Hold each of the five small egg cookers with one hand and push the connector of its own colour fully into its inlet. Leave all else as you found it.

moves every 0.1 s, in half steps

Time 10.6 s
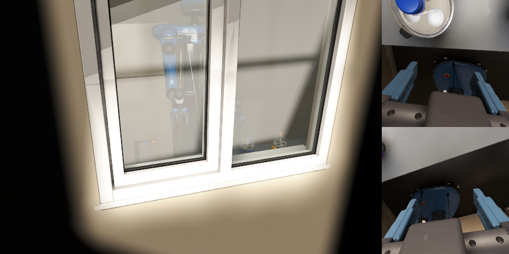C523 R483716772500600500401500484094e468680847 L590740797500600500401500483094e573685875

R500500500500500500462 L500500500500500500462
R496486499493496495500 L507482493497498498500
R489464495484492491500 L519456484489494495500
R480444494474488489500 L528428478481492492500
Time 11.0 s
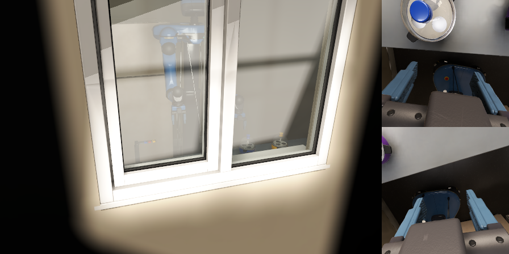C523 R481711771504600492402503479064e467681849 L592733795503600494402502481090e573685875

R475430497468484487500 L534410475478490490500
R472420505465484488500 L538400477476486488500
R473416511464482489500 L539396483475486490500
R474414516461482493500 L538394490474486489500
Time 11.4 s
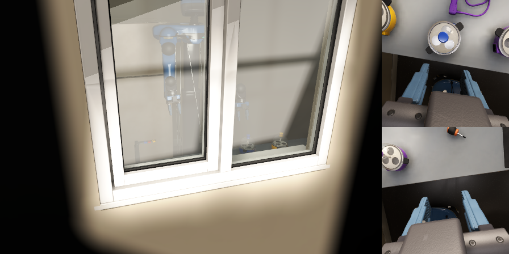C523 R475693772516593467406504465056e462684856 L601711790512596477405505470056e574685875

R475412522461484497500 L537394496474486489500
R479420527464484499500 L534394504474484489500
R485434526471486499500 L532394510474484489500
R490456518482492502500 L529394518474484489500
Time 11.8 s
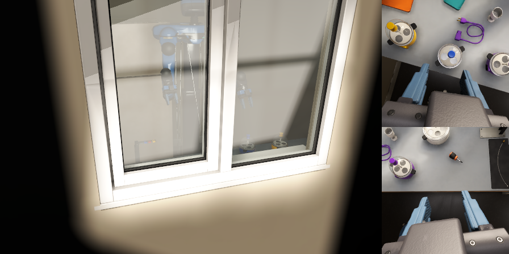C523 R471677778522582447410495456056e460687863 L608687792524588460409505458056e575685876

R494482508 L528396527474484492500
R500498500498500499500 L522408528476486493500
R501500498 L519422525479488492500
L512450518486490495500
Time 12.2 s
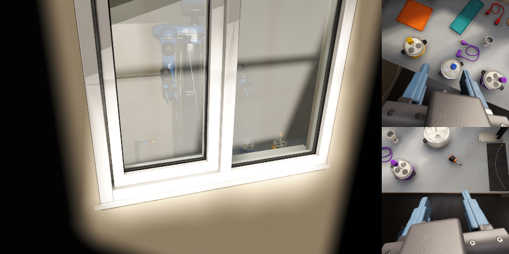C523 R471676778522581445411494455056e460687864 L613668798533578448414502449056e576685876

L504480508
L501496503
hold
hold
B501501499
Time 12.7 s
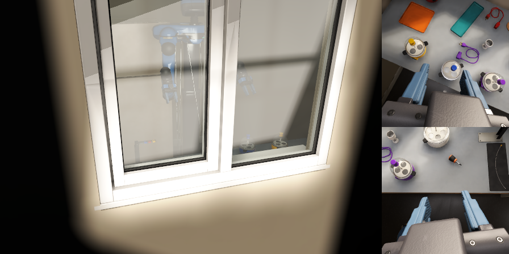C523 R471676778522581445411494455056e460687864 L613667798534578448415502447056e577684875

B505502498
B511503496
B517505494
B521507493
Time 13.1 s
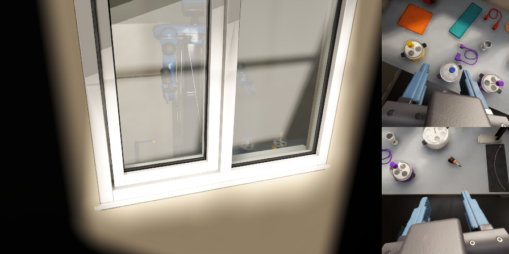C523 R471675775521581445410494457056e461687861 L613666794534578447414502449056e578684870

B525509491
B529510489
B532511488
B534511488
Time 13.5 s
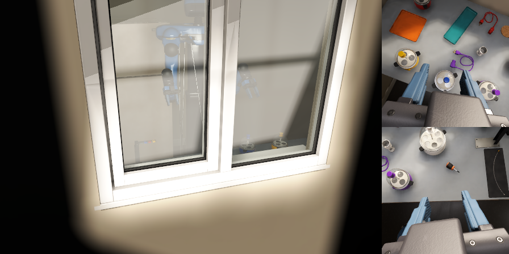C523 R473676764520581444409494459056e466687851 L616667778532578446413502451056e583684857

R500500500 B535512487
B536512487
B536512487
B534511488
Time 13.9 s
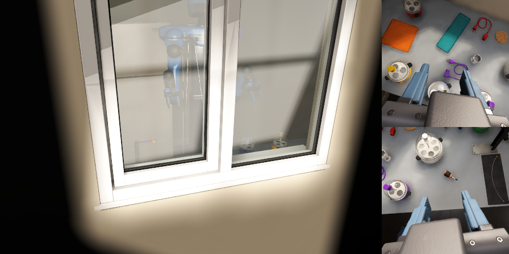C523 R475676751517581444407494463056e471687838 L618667759530578445411502455056e588684839

B532510488
B530510489
B526509490
B522507492
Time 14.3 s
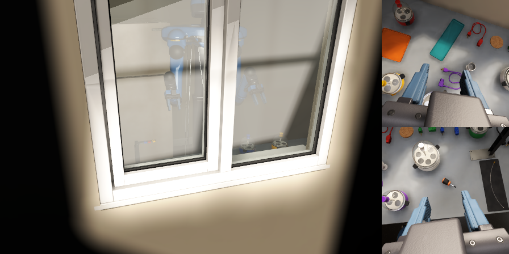C523 R476676739515581443406494466056e475687827 L619667743528578444409502458056e592684824

B517506494
B512505496
B507502497
hold
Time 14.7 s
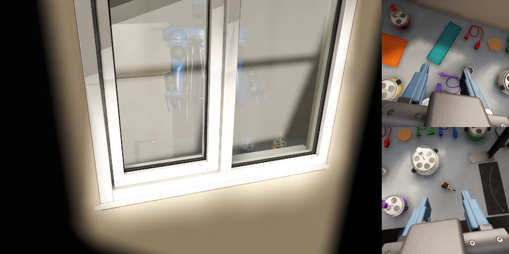C523 R477676734514581443406494468056e476687822 L620667736527578444409502459056e594684817

hold
hold
hold
hold
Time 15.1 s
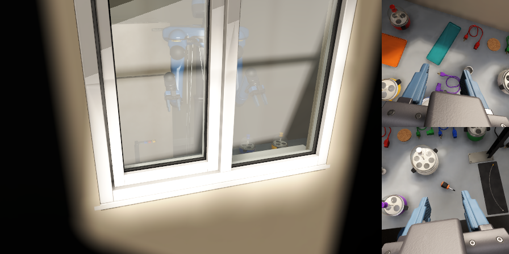C523 R476676735515581443406494468056e476687822 L619667737527578444409502459056e593684817

hold
L503530485509502501500
L505562475517504504500
L507586469521504505500
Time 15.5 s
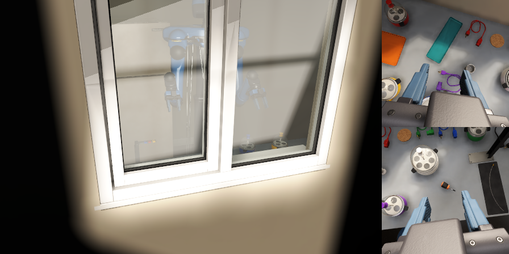C523 R476676735515581443406494468056e476687822 L620674733525582448408503461056e594684817

L507604469524504507500
L505614475526504508500
L505616482526504508500
L503616492526504508500
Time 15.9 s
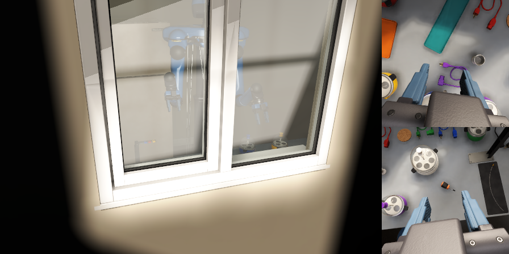C523 R476676735515581443406494468056e476687822 L621698727518592465407505464056e595684816

L500616500525504510500
L496616509525504510500
L495614518525504510500
L493612527524504512500
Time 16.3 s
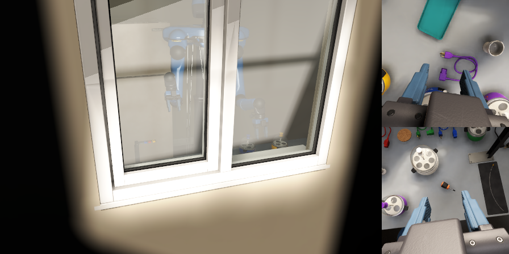C523 R476676735515581443406494468056e476687822 L621724729510598483405505468056e595683815

L492610533524502512500
L489610541524500512500
L487604547521500512500
L487586547519500511500
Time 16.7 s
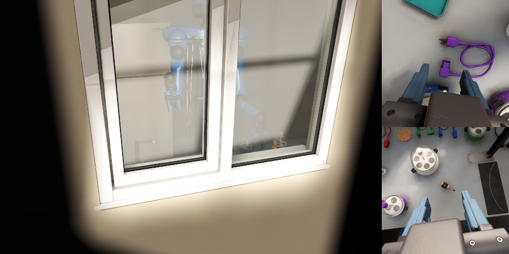C523 R476676735515581443406494468056e476687822 L618749738501600501405501470056e597683814

L489564541516500509500
L493534524
L497510508502500501500
hold
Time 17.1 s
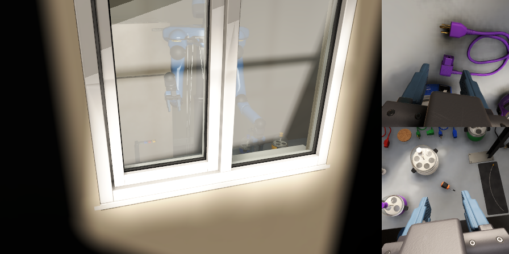C523 R476676735515581443406494468056e476687822 L617758743497600508405499470056e597683814

hold
hold
L493532503501502498493
L489564505503502499489
L492562504
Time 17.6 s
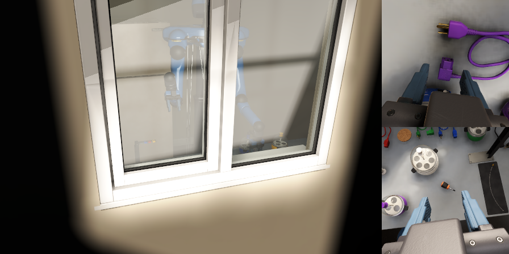C523 R476676735515581443406494468056e476687822 L616765744497599510404500470056e597682811

L496544502
L498530503
L499518502
hold
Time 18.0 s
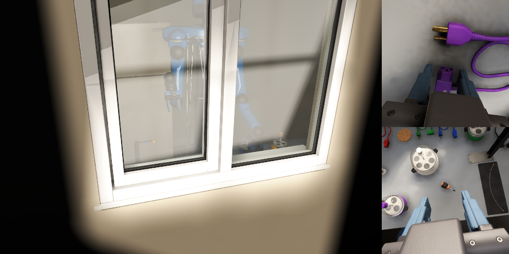C523 R476676735515581443406494468056e476687822 L615773744497599510404500470045e598681809

hold
L499500502500500500460
L499500502500500500460
L500500500500500500460
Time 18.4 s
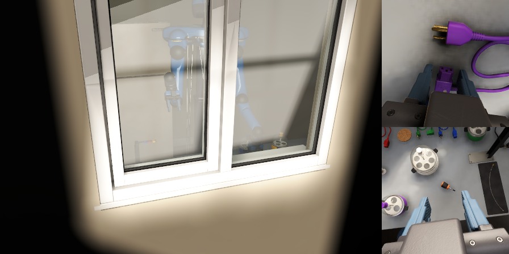C523 R476676735515581443406494468056e476687822 L615773744497600510404500470043e598681809

L500500500500500500460
L500500500500500500472
hold
hold
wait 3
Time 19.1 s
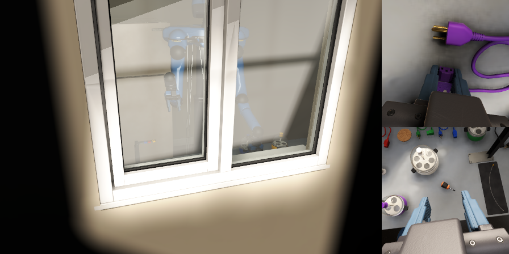C523 R476676735515581443406494468056e476687822 L615773744497599510404500470026e598680809

L502492501
L506484502500504500500
L536488498500516500500
L565496494500526500500
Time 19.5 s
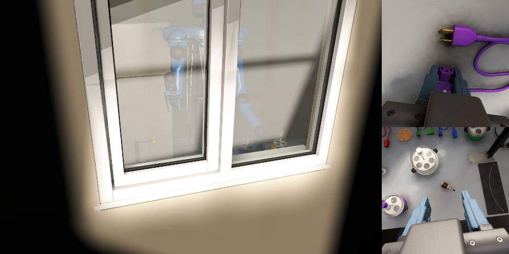C523 R476676735515581443406494468056e476687822 L620771744498600510402500478026e599681809

L579498494500532500500
L577500495501532498500
L547506496501520498500
L514510500500506500519
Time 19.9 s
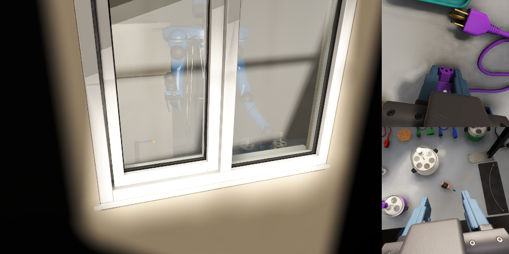C523 R476676735514581443406494468056e476687822 L633772743499599511400500497026e606676803

L499508502
L498500499
L500498500
hold
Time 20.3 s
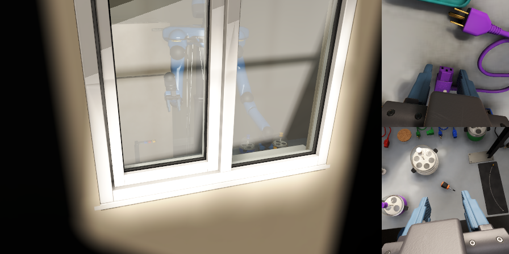C523 R476676735515581443406494468056e476687822 L633773743500599510400500497045e606675802

hold
L500496500500500500504
L500480500
L499466502496500499507
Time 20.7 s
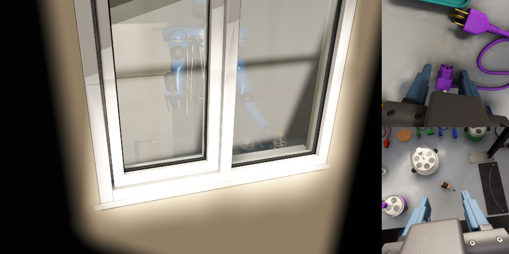C523 R476676735515581443406494468056e476687822 L633770743500600510400500497055e606676803

L499468512484500499500
L498476523471500499500
L498476530461500500500
L499474533457500499500
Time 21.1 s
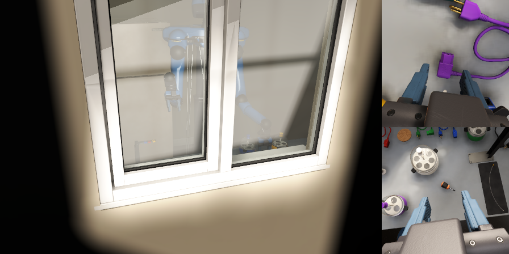C523 R476676735515581443406494468056e476687822 L633764748501599486400500496056e599686822

L499472533454500500500
L499472533452500499500
L500478524465500498500
L500490510
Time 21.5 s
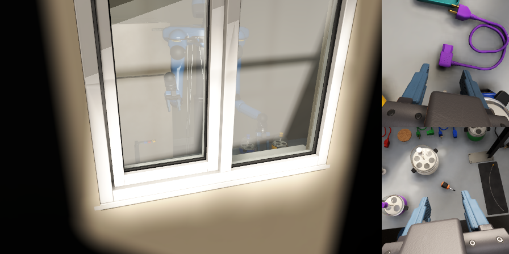C523 R476676735515581443406494468056e476687822 L632758754502591460400500497056e590690844

hold
hold
L501504498499500502493
L501522491497502501500
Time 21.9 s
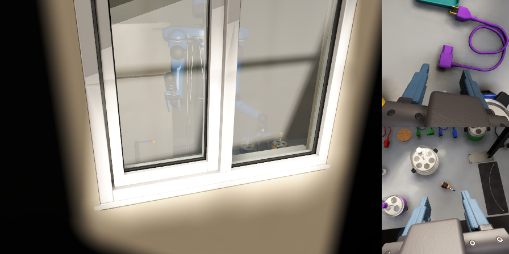C523 R476676735515581443406494468056e476687822 L633759753501591459400500497056e589690844

L503542482494502501489
L499546480496502499500
L501538481
L500526486
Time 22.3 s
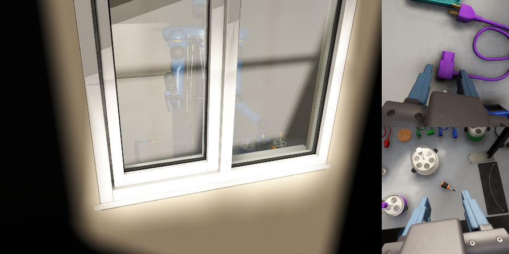C523 R476676735515581443406494468056e476687822 L633769749501590457400500498045e592689839

L501516491
hold
L499504502
L499504502500500500460
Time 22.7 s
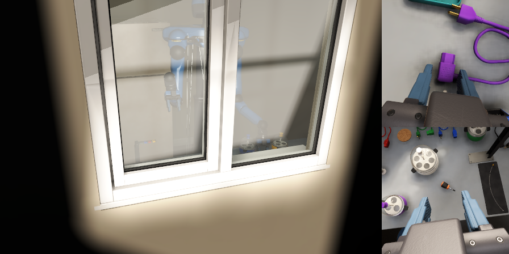C523 R476676735515581443406494468056e476687822 L633770748501590456400500498045e593689838

L500504500500500500460
L500504500500500500460
hold
hold
L501504503503500499465
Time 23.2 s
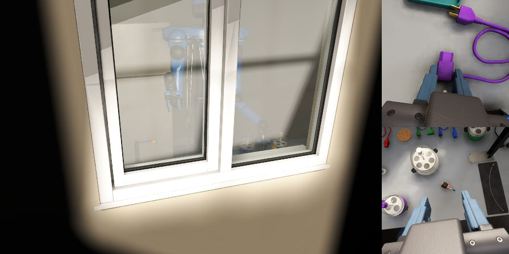C523 R476676735515581443406494468056e476687822 L633770748501590456400500498026e593689838

hold
hold
hold
hold
R527518489507498497500 L500470500
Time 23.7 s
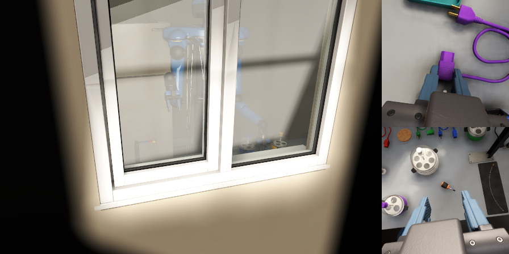C523 R476676735515581443406494468056e476687822 L633770748501590456400500498026e593689838

R554540479514494497500 L502432497
R576556475521492498500 L505400493500500500500
R591564478524492497500 L502384497
R597566487523490499500 L502376497
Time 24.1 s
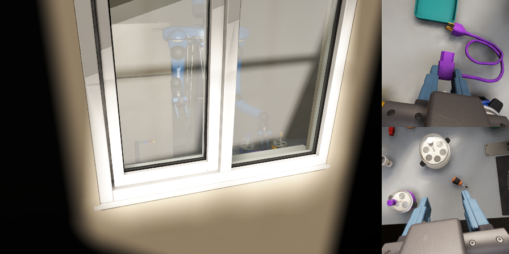C523 R492687730519588456407501463056e480686818 L633750748501590457400500498026e591689841

R597566494523490502500 L499376497499502502500
R598566502522490503500 L492376504499506502500
R598566510521490505500 L479380512498512499500
R597566518521490508500 L452392523497532493500
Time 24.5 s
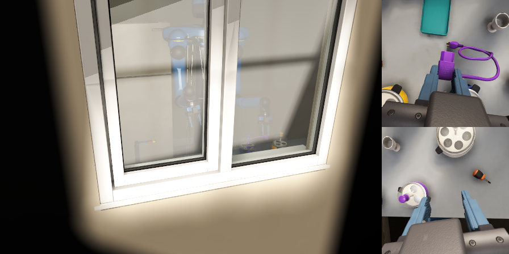C523 R514702730519595474410505456056e486685814 L631723749500590456400501503026e591689841

R595564527520490509500 L427408535495552489500
R593562535519490511500 L414418543492562487500
R590562543518490513500 L412428546491568484500
R588560549515490513500 L422454543493570485500
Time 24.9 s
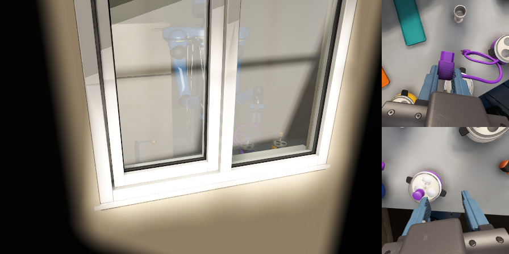C523 R534717738511599490413504450056e495683812 L614705757490588454411513545026e587690847

R582560554515490513500 L436482536495570487500
R568550550513490514500 L451506525496570488500
R552538541509492511500 L461526517497570491500
R529522525505496506500 L464534514494570491500
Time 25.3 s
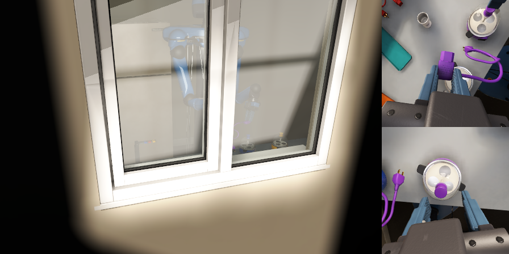C523 R549728749501600499417500445056e502681813 L603705763475589461448522582026e586690850

R509506508502498501500 L465532515491570492500
L464530517490570493500
L466528518491568496500
L470522516490558498500
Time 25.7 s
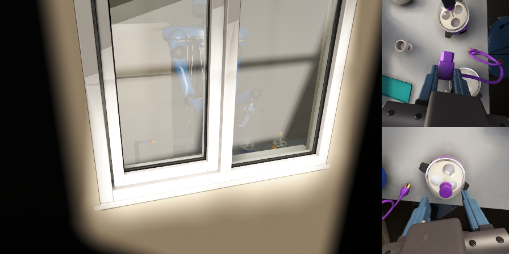C523 R550729750500600500417500444056e503681813 L595713766462588472498530595026e586690850

L479516512491544499500
L490510508494526501500
hold
hold
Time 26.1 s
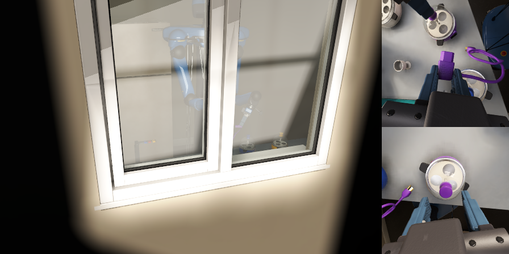C523 R550729750500600500417500444056e503681813 L592715768456587477519534592026e586690850

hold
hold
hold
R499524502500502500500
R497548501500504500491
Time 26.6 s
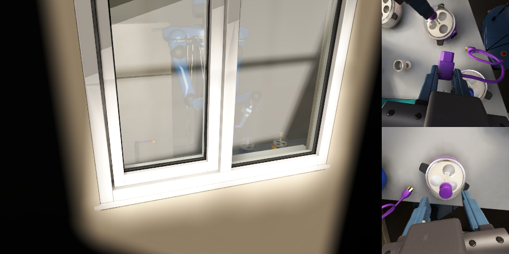C523 R550731750500600500417500444056e502681813 L592715768456587477518534592026e586690850

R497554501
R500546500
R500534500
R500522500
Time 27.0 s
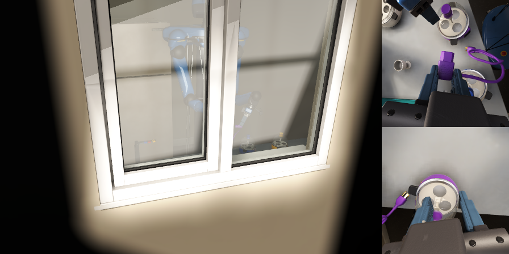C523 R550741750500600500416500446047e502682813 L592715768456587477518534592026e586690850

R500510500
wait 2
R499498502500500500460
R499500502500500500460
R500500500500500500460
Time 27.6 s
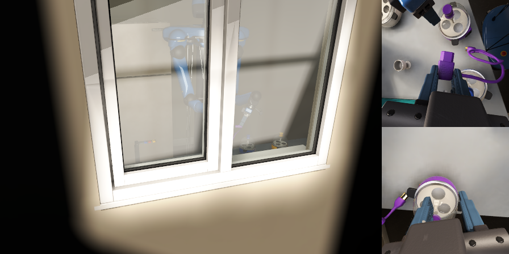C523 R550743750500600500416500445046e502682814 L592715768456587477518534592026e586690850

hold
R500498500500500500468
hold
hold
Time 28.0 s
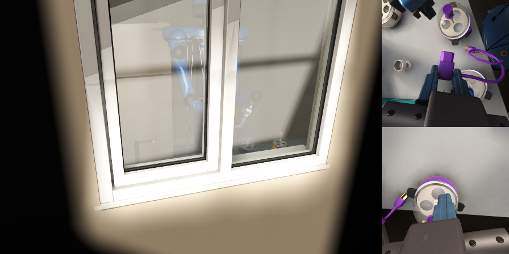C523 R550743750500600500416500445000e502682814 L592715768456587477518534592026e586690850

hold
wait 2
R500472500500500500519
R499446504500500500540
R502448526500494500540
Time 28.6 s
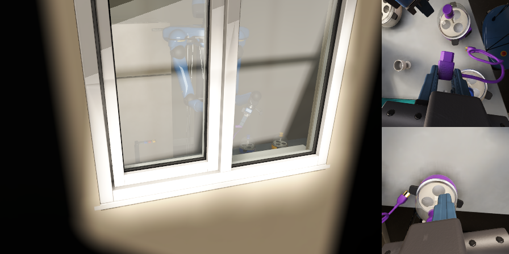C523 R550737750500600500416500445000e502682814 L592715768456587477518534592026e586690850

R503464551500488500540
R505470562500486500540
R505474559502488501540 L499498502
R504484537502492501533
